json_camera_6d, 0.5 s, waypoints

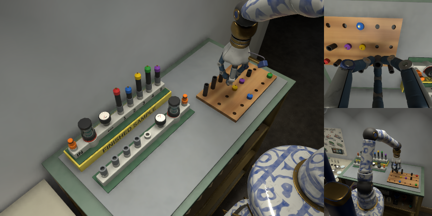R 237 -105 930, 0 63 78, -95 25 -20, 15, tips 0 -16 146, 13 8 146, -14 7 146. Base. Camera 770, -1 -64 -77
{"arm": {"position": [0.237, -0.105, 0.930], "rotation": [0.323, 0.737, -0.594, -0.946, 0.254, -0.199], "gripper": 0.015, "thumb": [0.000, -0.016, 0.146], "index": [0.013, 0.008, 0.146], "middle": [-0.014, 0.007, 0.146]}, "base": [0.000, 0.000, 0.000]}

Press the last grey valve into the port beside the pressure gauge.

{"arm": {"position": [0.100, -0.004, 0.838], "rotation": [0.357, 0.720, -0.595, -0.934, 0.278, -0.224], "gripper": 0.000, "thumb": [0.000, -0.001, 0.138], "index": [-0.005, -0.003, 0.135], "middle": [0.004, -0.002, 0.135]}, "base": [0.000, 0.000, 0.000]}
